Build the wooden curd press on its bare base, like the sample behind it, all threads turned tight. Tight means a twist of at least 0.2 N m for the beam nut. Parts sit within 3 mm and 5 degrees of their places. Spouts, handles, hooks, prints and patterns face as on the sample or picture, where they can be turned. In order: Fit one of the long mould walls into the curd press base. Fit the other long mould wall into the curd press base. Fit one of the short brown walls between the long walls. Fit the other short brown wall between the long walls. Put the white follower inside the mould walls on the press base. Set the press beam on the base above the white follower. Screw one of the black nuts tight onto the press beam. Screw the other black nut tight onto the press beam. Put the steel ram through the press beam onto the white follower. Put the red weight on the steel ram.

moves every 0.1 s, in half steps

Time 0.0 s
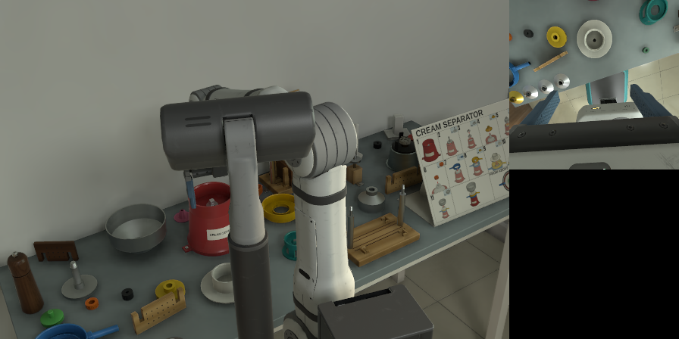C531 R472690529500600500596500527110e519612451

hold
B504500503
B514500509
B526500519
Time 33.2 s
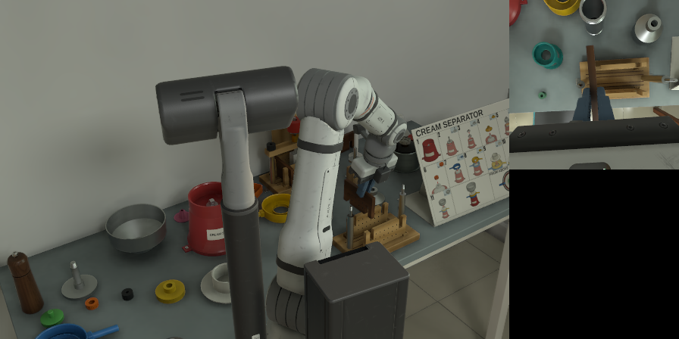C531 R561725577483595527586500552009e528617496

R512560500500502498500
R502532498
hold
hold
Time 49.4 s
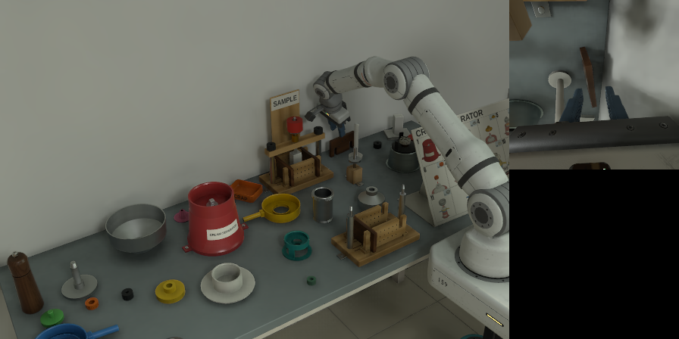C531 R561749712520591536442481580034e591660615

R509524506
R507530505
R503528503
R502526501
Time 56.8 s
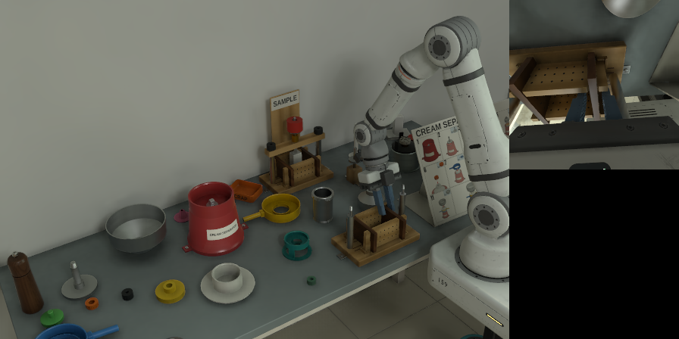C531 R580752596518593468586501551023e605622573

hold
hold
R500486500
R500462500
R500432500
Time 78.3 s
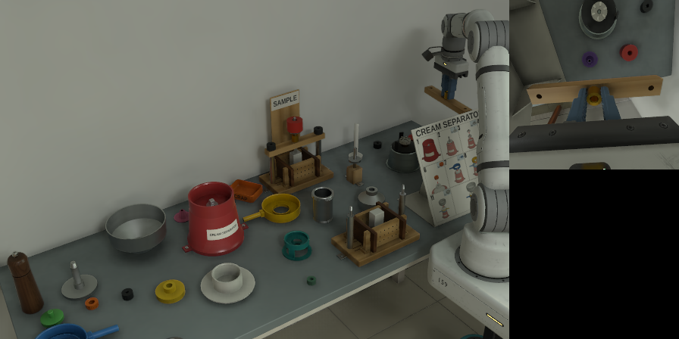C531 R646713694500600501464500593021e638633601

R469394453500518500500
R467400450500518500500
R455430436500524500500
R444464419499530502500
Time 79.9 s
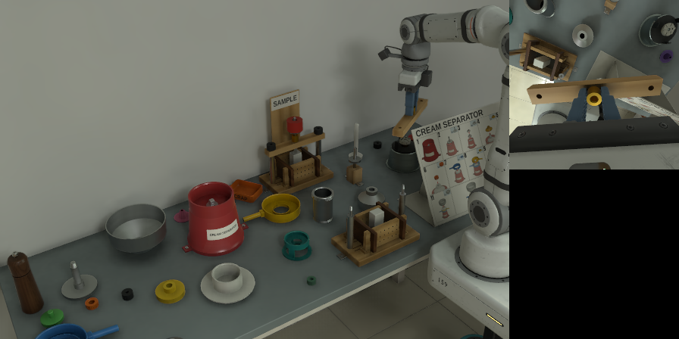C531 R597690623501600501554499584021e634612538

R432500403499538502500
R433504404499536502500
R439528412499534502500
R446556422499530502500
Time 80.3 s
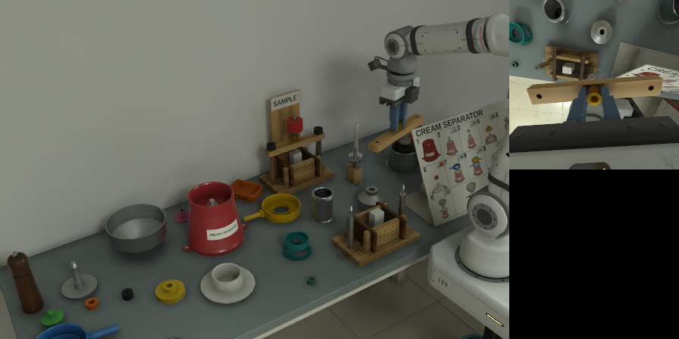C531 R585691605500600501571499570021e641613531

R450578432497526501500
R454586438498524499500
R459594447500520500500
R467596459499516502500
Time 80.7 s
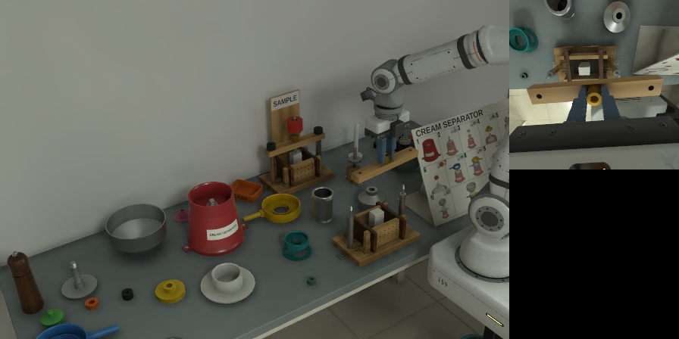C531 R575709590501600501584499554021e640612535

R480582475
R492560488499504502500
R497532497
hold
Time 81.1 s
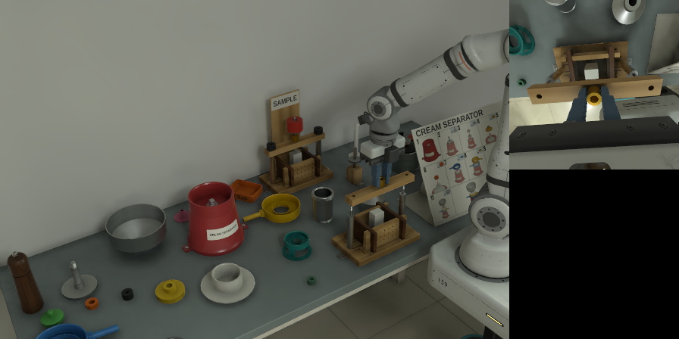C531 R572722586500600500586500550021e635612539

R500500500
hold
R500500500
R494504500
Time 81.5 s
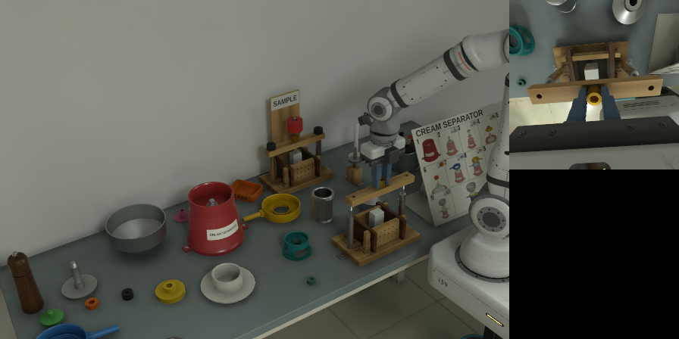C531 R572722586500600500586500551021e635612539

R489508500498500499500
R492512499
R496514500
R500516500
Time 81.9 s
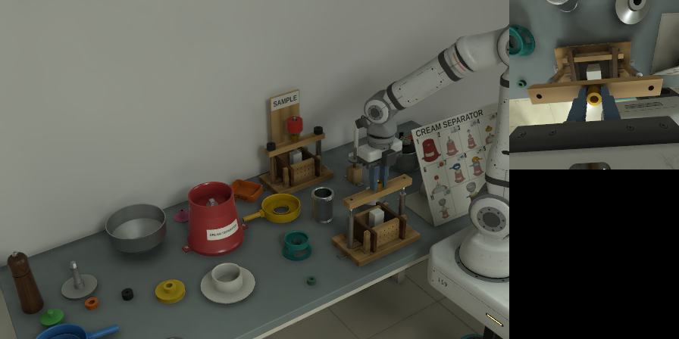C531 R571725586500600499586500551021e632612541

R500518500
R500526500
R500530500
R500528500
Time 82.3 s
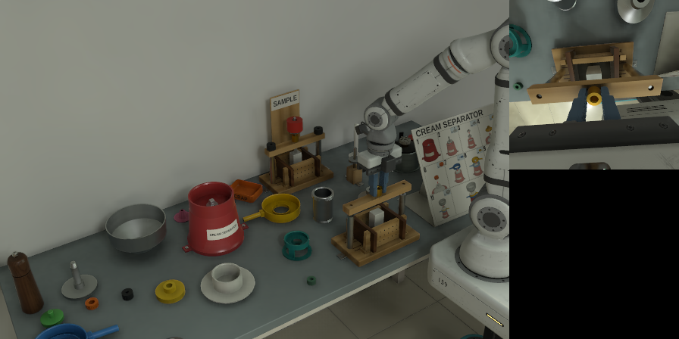C531 R571729586500600499586500551021e629612543

R500518500
R500508500
hold
hold
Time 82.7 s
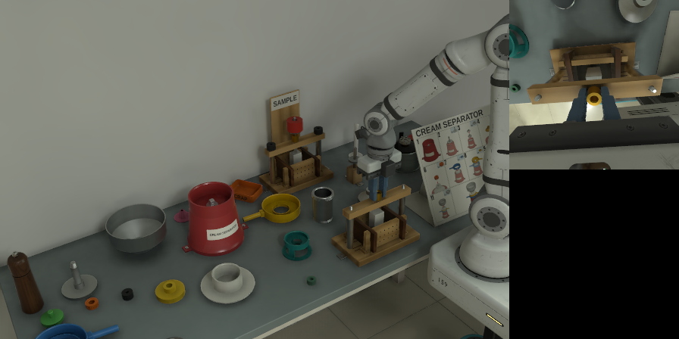C531 R571733586500600499586500551021e627612545

hold
R500500500500500500514
hold
hold
hold
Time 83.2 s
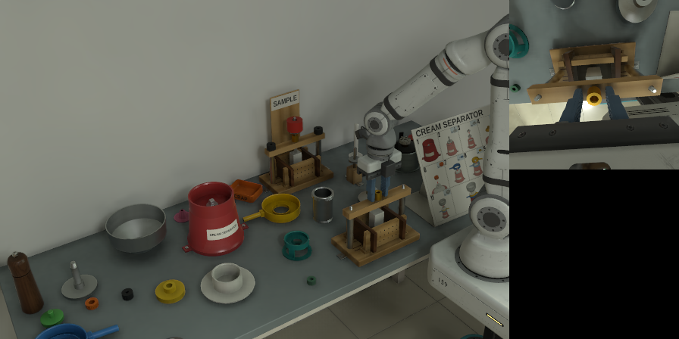C531 R571733586500600499586500551035e627612545

hold
hold
R500488500
R502464501
R503446514500496500518
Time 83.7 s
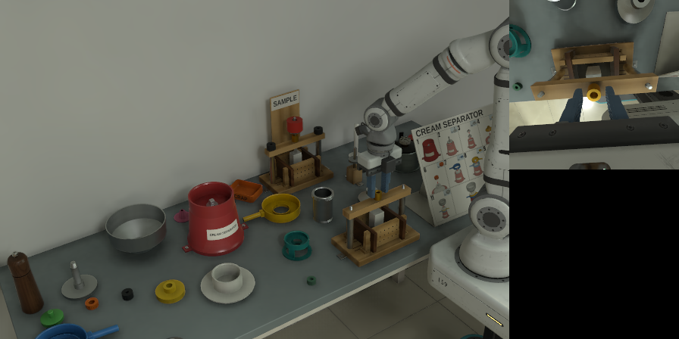C531 R571728587500600500586500551035e629612543

R508440540500488500500
R513456570500482500500
R518482594500474500500
R521504608501470498500
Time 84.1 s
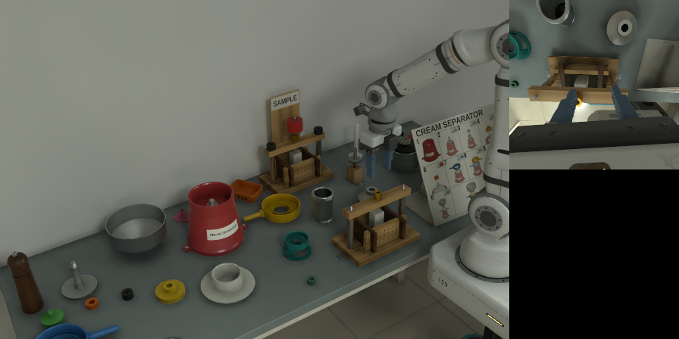C531 R573721599500600499580501561053e630612543

R521514612501470498500
R521514612500470500500
R523514613500468500500
R522514615503468499500
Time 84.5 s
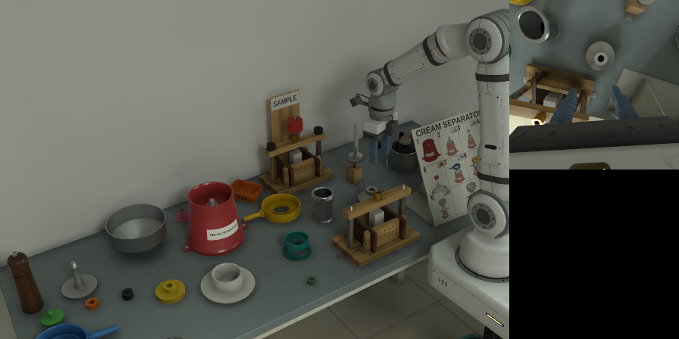C531 R578724625500600499562501578053e622614557

R522514615503470499500
R521514612502470501500
R521514612500470500500
R520514614500468500500
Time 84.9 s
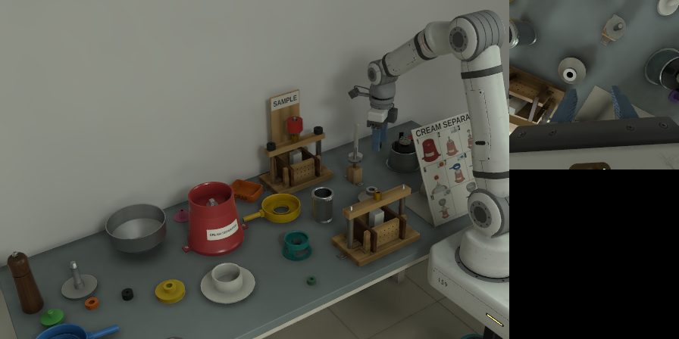C531 R583726645500600499547501588053e617619573

R520514614502468501500
R520516614502470501500
R521516612503470499500
R521516612503470499500
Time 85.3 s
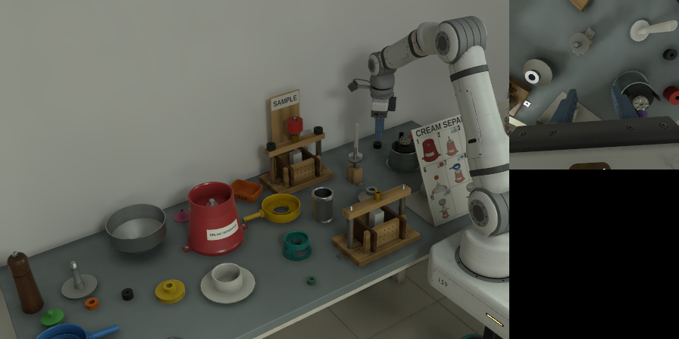C531 R588730671500600499524501597053e615627590

R521516612502470501500
R521516612500470500500
R522516615500470500500
R521516612502470501500
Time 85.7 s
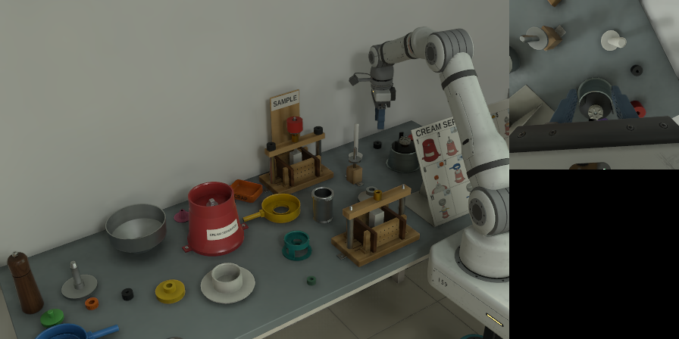C531 R592732691500600499505501600053e615640607

R521516612502470501500
R520526610502470501500
R519542603502472501500
R515564580502478501500
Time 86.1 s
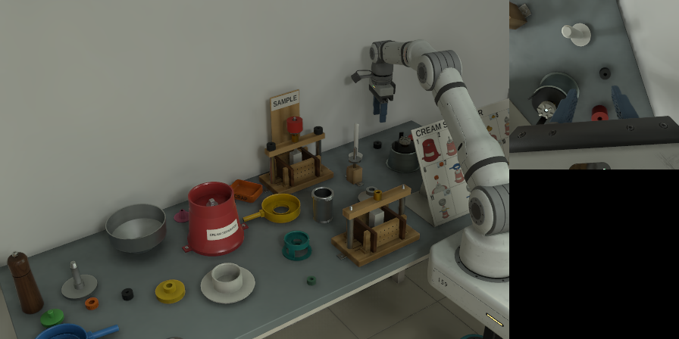C531 R596738713499600499484501599053e615660624

R508584549503488499500
R501586524503494499500
R499570508
R501544503
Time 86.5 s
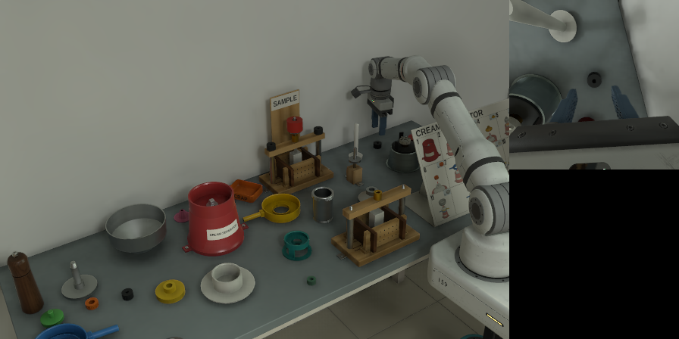C531 R597754720500600500477500597053e615673631

R500520500
hold
hold
hold
R500520500
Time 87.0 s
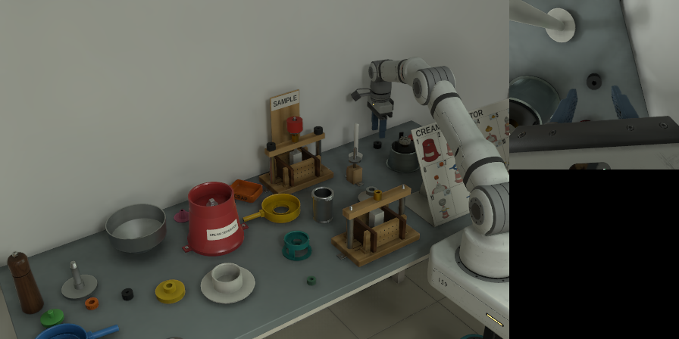C531 R597757720500600500478500597053e615674631

R498540499
R498550499
R498542499
R500536500
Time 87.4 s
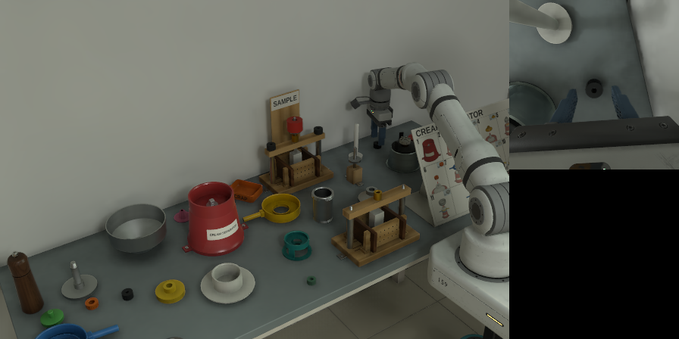C531 R597765720500600500478500597053e614677632

R500532500
R500518500
R500506500
hold
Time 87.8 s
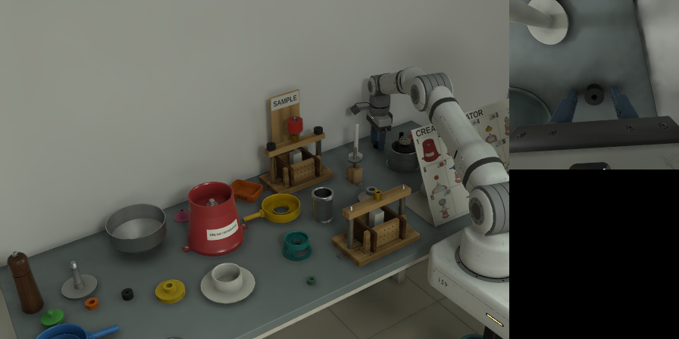C531 R597770720500600500478500597053e614679633

R500500500500500500460
R500500500498500499460
R500498500500500500460
R500500500500500500460
R500498500500500500461
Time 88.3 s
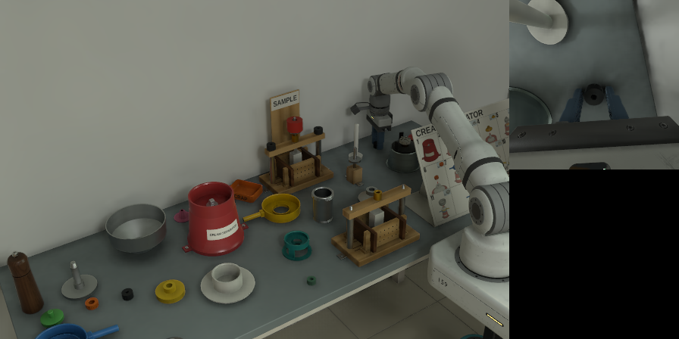C531 R597770720500600500478500597030e614680633

R500500500
hold
hold
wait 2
R500476500
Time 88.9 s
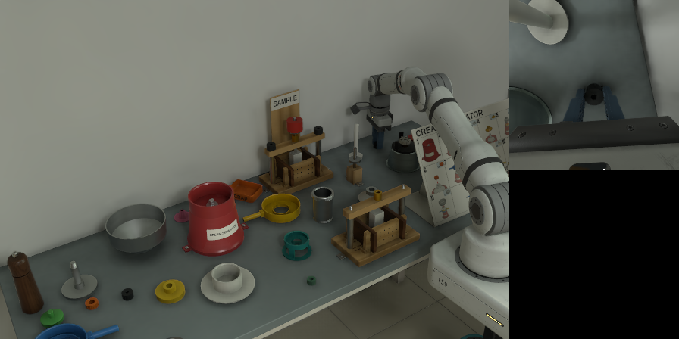C531 R597770720500600500478500597027e614680633

R500448500
R500414500
R500398496
R498390484500496500500
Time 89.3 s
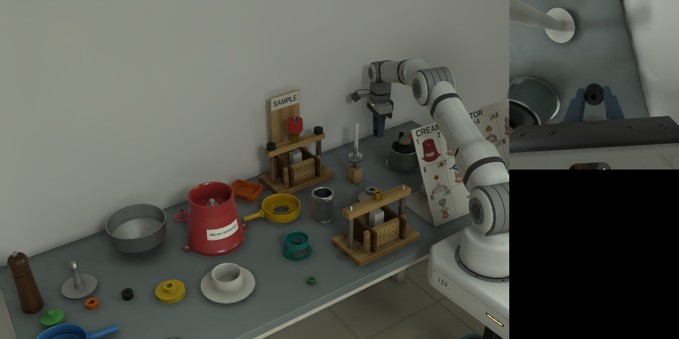C531 R597758720500600500478500597027e615673631

R498392467500488500500
R498404441500480500500
R496420419498472499500
R494434403497468501500
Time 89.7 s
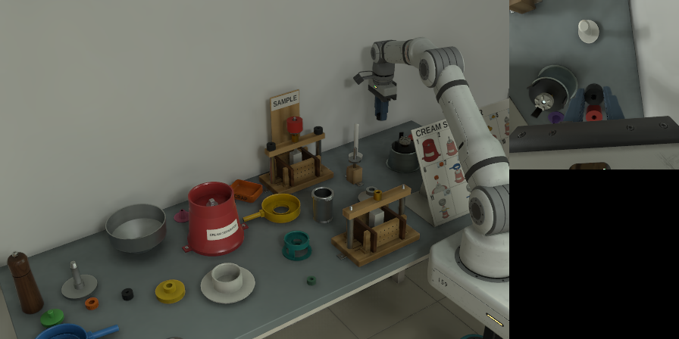C531 R597735709500600500465500594027e616654620

R494442398497466501500
R495444396500466500500
R495444396500464500500
R495444396498464499500
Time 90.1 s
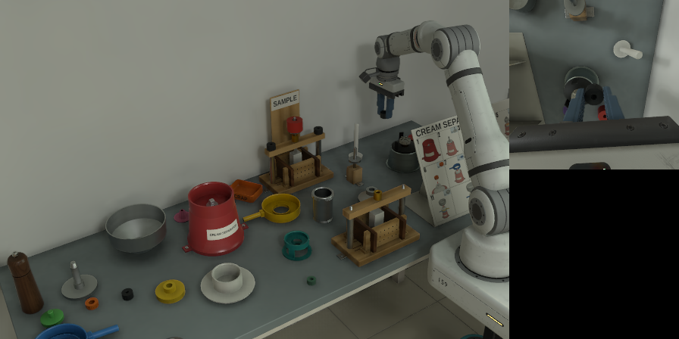C531 R595723688500600500444499583027e617635602

R497446397498464499500
R495444396498464499500
R493444396500464500500
R494444398500466500500
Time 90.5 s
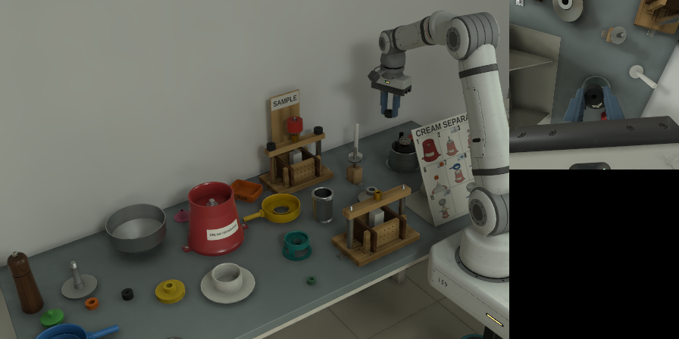C531 R594713670500600500427500568027e620622582

R494444398498466499500
R494444398498464499500
R495446396497464501500
R495448396497464501500
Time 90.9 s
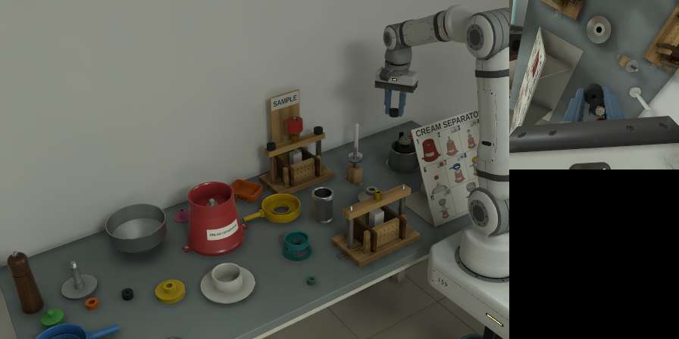C531 R593701646500600500411500545027e625615562

R496456394498464499500
R494480394500464500500
R494510394500464500500
R495542401498464499500
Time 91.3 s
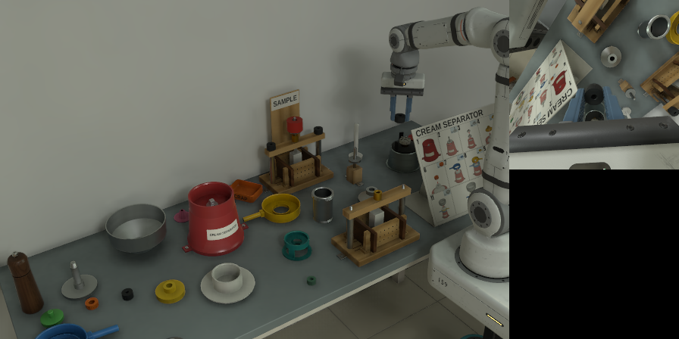C531 R592696624500600501402500521027e632612543

R495562407498466499500
R492574413497470501500
R493578417499472502500
R495582427499474502500
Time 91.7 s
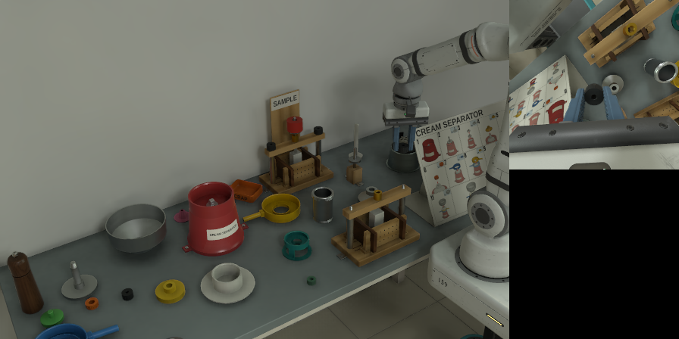C531 R590711606500600500400500499027e637612535

R499584439500480500500
R501574461500488500500
R500556483
R500530496
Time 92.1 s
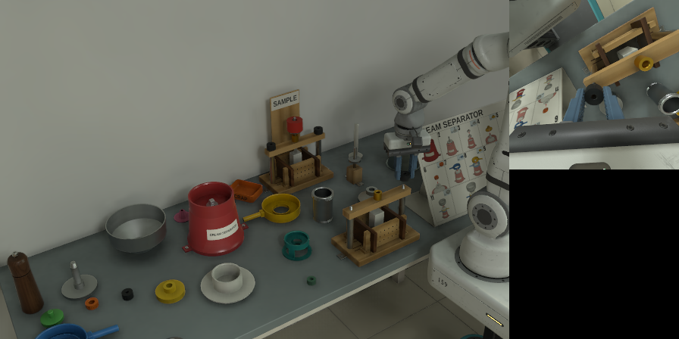C531 R590726597500600500401500488027e636612536

hold
hold
hold
R501506503
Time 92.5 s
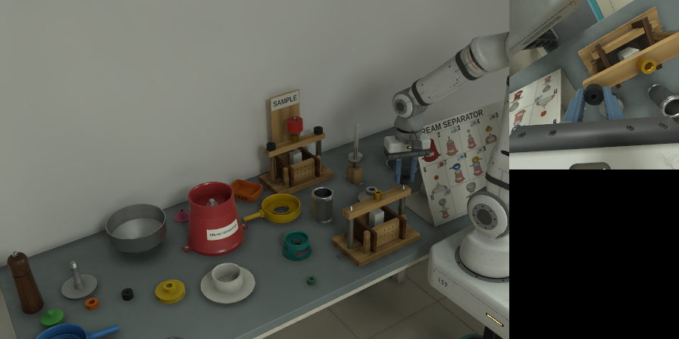C531 R590727597500600500401500489027e635612537

R501514503
R499518502
R499516502
R500510500500498500500
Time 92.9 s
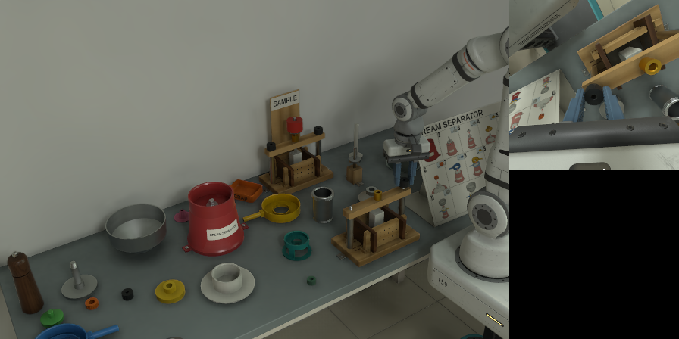C531 R590730597500600500401500489027e634612539

R500504500
hold
hold
R500504500500544500500
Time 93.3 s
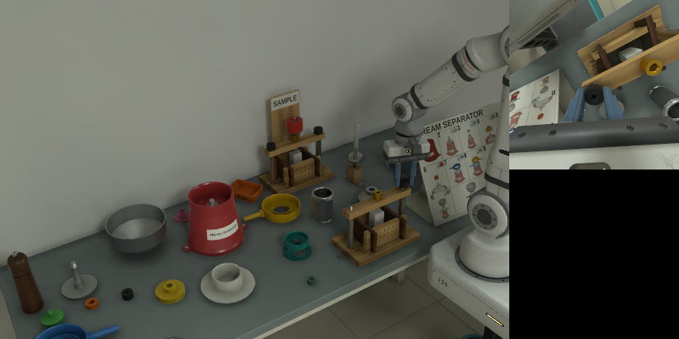C531 R590730597500600500401500490027e634612540

R500504500500588500500
R500504500500612500500
R500504500499614502500
R500504500499614502500
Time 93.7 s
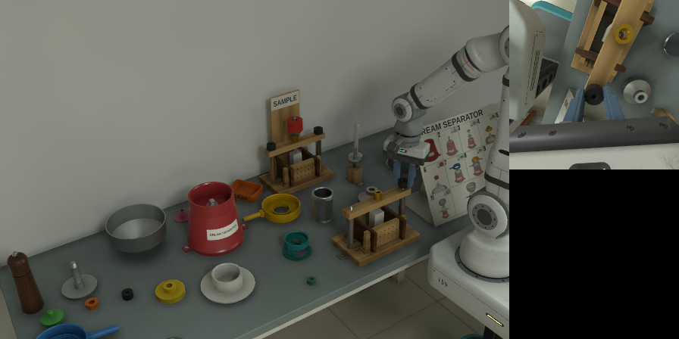C531 R590730597500600500421500561027e634612540

R500504500500614500500
R500504500500614500500
R500504500500614500500
R500504500500614500500
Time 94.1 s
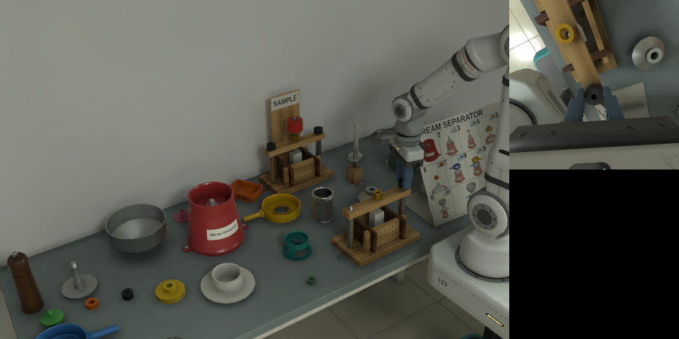C531 R590730597500600500488500599027e633612540

R500504500500614500500
R500504500500614500500
R500504500500614500500
R500504500500614500500
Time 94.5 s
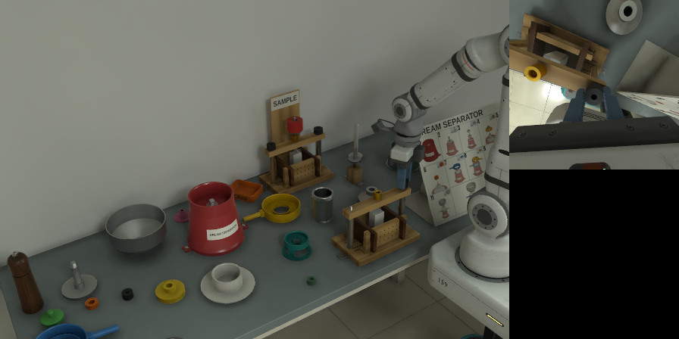C531 R590730597500600500554500584027e633612540

R500504500500614500500
R500504500500614500500
R500504500500614500500
R500504500500614500500
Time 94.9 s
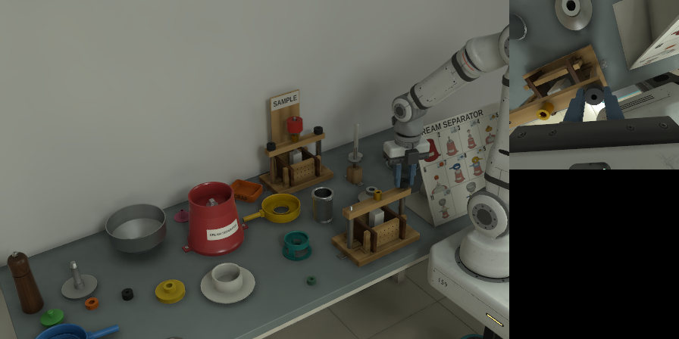C531 R590731597500600500599500511027e633612540

R500504500500614500500
R500504500500614500500
R500504500500614500500
R500504500500614500500
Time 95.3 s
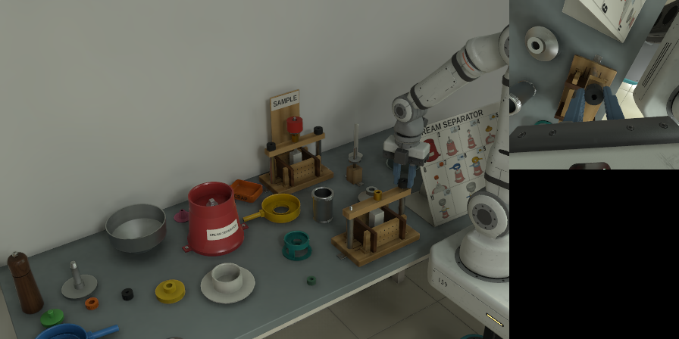C531 R590731597500600500578500437027e633612540

R500504500500614500500
R500504500500614500500
R500504500500614500500
R500504500500614500500
